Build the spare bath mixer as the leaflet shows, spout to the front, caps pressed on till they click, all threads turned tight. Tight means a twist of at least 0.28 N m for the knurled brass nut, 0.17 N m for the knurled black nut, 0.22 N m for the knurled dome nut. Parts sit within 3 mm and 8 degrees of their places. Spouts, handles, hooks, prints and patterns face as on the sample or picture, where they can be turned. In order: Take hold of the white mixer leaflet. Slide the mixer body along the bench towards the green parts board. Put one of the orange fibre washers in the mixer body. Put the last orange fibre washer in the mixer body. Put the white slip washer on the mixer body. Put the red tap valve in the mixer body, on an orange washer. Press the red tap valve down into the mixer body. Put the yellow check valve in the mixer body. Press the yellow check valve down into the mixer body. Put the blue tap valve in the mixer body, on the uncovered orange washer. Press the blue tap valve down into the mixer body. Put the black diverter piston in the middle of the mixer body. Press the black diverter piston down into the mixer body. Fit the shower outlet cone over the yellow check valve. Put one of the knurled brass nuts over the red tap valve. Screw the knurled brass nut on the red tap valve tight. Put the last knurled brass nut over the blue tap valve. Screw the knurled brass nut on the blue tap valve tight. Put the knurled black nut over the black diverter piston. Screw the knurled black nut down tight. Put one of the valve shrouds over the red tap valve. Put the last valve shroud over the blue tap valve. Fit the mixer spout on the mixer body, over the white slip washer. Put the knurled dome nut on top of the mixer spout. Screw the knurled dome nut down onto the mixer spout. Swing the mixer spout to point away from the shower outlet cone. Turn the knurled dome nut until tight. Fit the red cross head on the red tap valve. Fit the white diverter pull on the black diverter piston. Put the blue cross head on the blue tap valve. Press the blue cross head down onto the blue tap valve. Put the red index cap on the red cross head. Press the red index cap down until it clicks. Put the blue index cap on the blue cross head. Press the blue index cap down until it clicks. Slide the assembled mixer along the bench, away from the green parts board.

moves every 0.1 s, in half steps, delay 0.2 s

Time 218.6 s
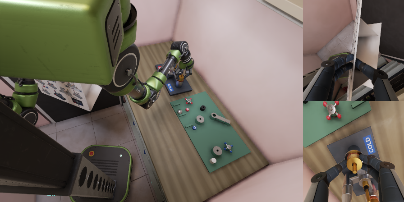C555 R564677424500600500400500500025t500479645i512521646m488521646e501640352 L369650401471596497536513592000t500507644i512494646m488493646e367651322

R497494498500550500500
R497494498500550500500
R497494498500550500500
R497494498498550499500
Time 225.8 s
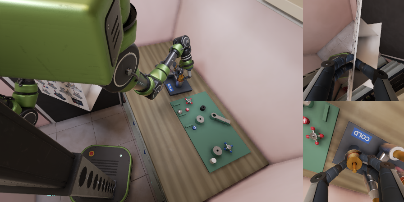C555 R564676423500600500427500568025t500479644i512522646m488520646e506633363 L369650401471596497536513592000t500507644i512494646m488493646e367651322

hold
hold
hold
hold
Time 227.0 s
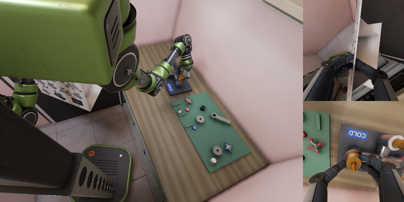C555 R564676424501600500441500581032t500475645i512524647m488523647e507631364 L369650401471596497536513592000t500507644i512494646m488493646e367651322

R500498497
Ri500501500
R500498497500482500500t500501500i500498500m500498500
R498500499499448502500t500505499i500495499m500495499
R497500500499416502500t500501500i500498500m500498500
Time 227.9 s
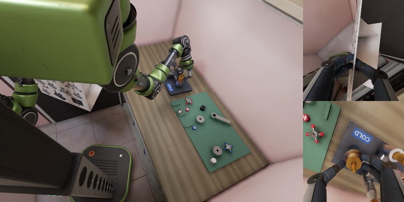C555 R564677424499600500411500546038t500472645i512526646m488527646e503636358 L369650401471596497536513592000t500507644i512494646m488493646e367651322

R500498497501392498500
R500498497500392500500
R498496499500392500500
R498496499503410500500t500505500i500496500m500495500
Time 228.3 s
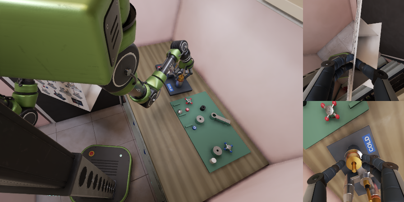C555 R564676424500600499401500486040t500471645i512527646m488528646e500641350 L369650401471596497536513592000t500507644i512494646m488493646e367651322

R500498497503442500500
R500498497t500505500i500496500m500495500
Rt500505500i500496500m500495500
Rt500505500i500501500m500499500
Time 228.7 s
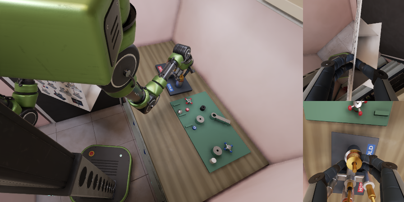C555 R564676424500600500417500444033t500474645i512525646m488524646e500643347 L369650401471596497536513592000t500507644i512494646m488493646e367651322

Rt500501500i500499500
Rt500511496i500490497m500491497
Rt500522490i500480493m500481493
Rt500530485i500475490m500475490
Rt500528486
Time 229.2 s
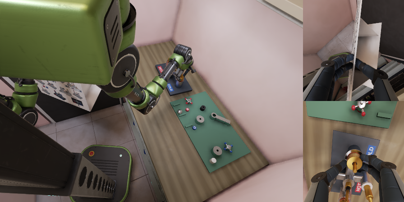C555 R564676424500600500419500441028t500478645i512524647m488523647e500643346 L369650401471596497536513592000t500507644i512494646m488493646e367651322

Rt500528486i500476491
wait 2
R498496496501516498500
R498496496501532498500
R499496494501544498500
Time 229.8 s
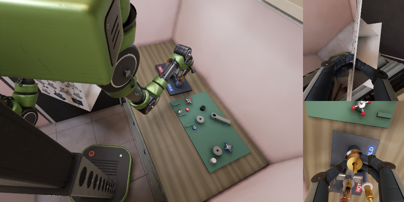C555 R564677424500600500419500441025t500480644i512522646m488521646e500643346 L369650401471596497536513592000t500507644i512494646m488493646e367651322

R498496496500548500500
R498496496500550500500
R498496496498550499500
R498496496498550499500
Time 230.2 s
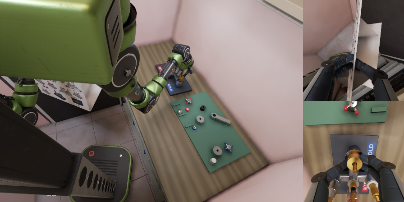C555 R564677424500600500409500459025t500480644i512522646m488521646e499642348 L369650401471596497536513592000t500507644i512494646m488493646e367651322

R498496496500550497500
R498496496501550498500
R498496496501550498500
R498496496500550500500
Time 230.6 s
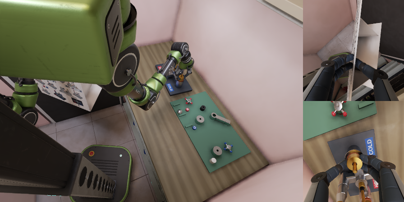C555 R564677424500600500401500486025t500480644i512522646m488521646e500641351 L369650401471596497536513592000t500507644i512494646m488493646e367651322

R498496496500550500500
R497496498498550499500
R497496498498550499500
R497496498498550499500
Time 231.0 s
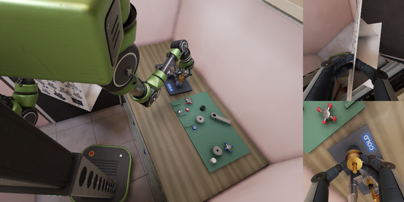C555 R564677424500600500402500519025t500480644i512522646m488521646e502638355 L369650401471596497536513592000t500507644i512494646m488493646e367651322

R497496498500548500500
R497496498500548500500
R497496498500548500500
R497496498498550499500
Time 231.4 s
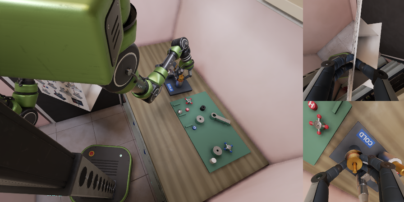C555 R564677424500600500410500543025t500480644i512522646m488521646e503636358 L369650401471596497536513592000t500507644i512494646m488493646e367651322

R497494498498550499500
R497494498500550500500
R497494498500546500500
R497494498500534500500
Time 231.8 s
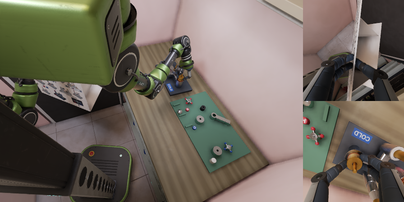C555 R564677423500600499427500569025t500480644i512522646m488521646e506632363 L369650401471596497536513592000t500507644i512494646m488493646e367651322

hold
hold
hold
hold
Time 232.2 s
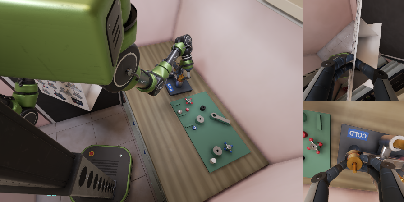C555 R564677423500600500441500581025t500480644i512522646m488521646e508631365 L369650401471596497536513592000t500507644i512494646m488493646e367651322

Rt500515494i500487496m500487496
Rt500501500i500499500m500499500
Rt500499500i500501500m500501500
R498496499t500498500i500503500m500503500
Rt500498500i500504500m500504500
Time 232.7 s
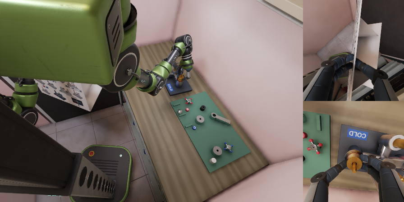C555 R564677423500600500442500581027t500478645i512522646m488521646e508631365 L369650401471596497536513592000t500507644i512494646m488493646e367651322

Rt500496500i500505500m500505500
Rt500494500i500503500
Rt500496500i500502500m500503500
hold
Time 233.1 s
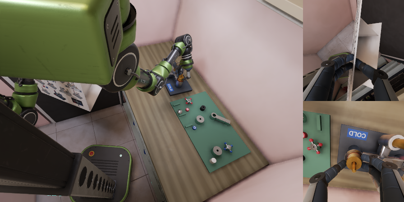C555 R564676424500600499441500581036t500474645i512527646m488526646e508631365 L369650401471596497536513592000t500507644i512494646m488493646e367651322

hold
R497498498501478498500i500499500
R497496500501442498500
R497496500503406500500
R497496500503388500500m500499500
